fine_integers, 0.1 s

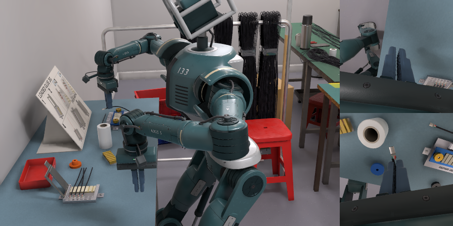R 311 -376 947, -1 -1 -100, 21 -98 0, 2. L 339 266 933, -1 1 -100, 96 -30 -1, 5. Base. Camera 542 1271 1598, -27 -88 -39, -95 31 -4
31076,-37551,94668,31179,3366,-107,243,33896,26589,93268,-25224,-18603,22,465,0,0,0

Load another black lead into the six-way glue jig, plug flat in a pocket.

32516,-31552,96603,31042,4765,-243,0,33898,26590,93275,-25227,-18604,26,733,0,-27,-2
